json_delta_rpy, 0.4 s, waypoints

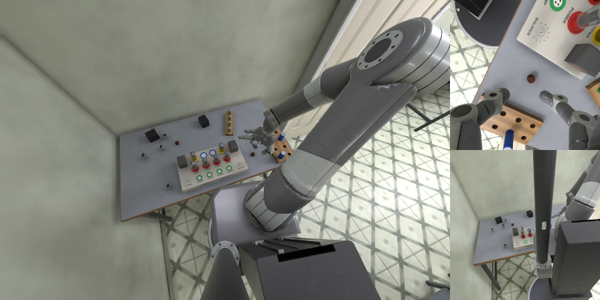R 409 -120 959, 4 3 -100, 79 62 5, 51, tips 0 -38 176, 30 124 157, 0 36 178, -30 125 157. Camera 5 146 1728, 48 -8 -87, -16 -99 0

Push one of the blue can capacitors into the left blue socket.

{"arm": {"position": {"x": -18.0, "y": -161.5, "z": -28.5}, "rotation": {"roll": -0.6, "pitch": 0.2, "yaw": 2.1}, "thumb": {"thumb_x": 0.0, "thumb_y": 0.1, "thumb_z": 0.1}, "index": {"index_x": 0.0, "index_y": 0.1, "index_z": -0.1}, "middle": {"middle_x": 0.0, "middle_y": 0.1, "middle_z": -0.1}, "ring": {"ring_x": 0.0, "ring_y": 0.1, "ring_z": -0.1}}}
